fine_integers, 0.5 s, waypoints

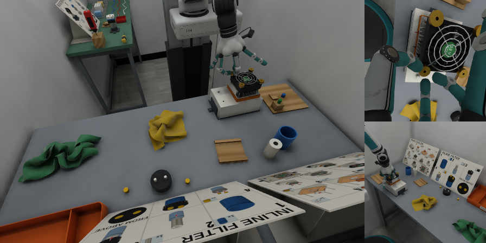R 420 77 160, 21 20 -96, 77 -64 3, 24, tips 0 -20 132, 113 -37 129, 12 16 133, -11 16 133, -110 -36 132. Base. Camera 979 -234 578, -64 9 -76, 20 98 -6
42021,7716,15951,-27304,-12863,-4211,2365,0,-1984,13240,11270,-3699,12922,1167,1616,13282,-1148,1602,13255,-10999,-3556,13190,0,0,0

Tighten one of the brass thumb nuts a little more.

42243,7777,14710,-27221,-13041,-4226,2389,0,-1937,13252,11193,-3652,12999,1208,1548,13292,-1161,1607,13250,-11171,-3638,13015,-55,30,0
